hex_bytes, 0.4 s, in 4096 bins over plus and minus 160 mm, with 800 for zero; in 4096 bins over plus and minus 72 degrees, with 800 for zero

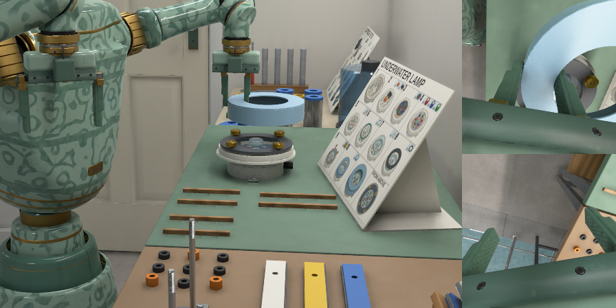R -287 282 1160, -1 100 0, 91 1 41, 110. L 14 348 1658, 0 100 1, 100 0 -9, 39. Base. Camera 1319, 0 28 96, 100 0 0

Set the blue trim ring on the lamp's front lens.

8008008008008008000004667278E7800800800C61800800800
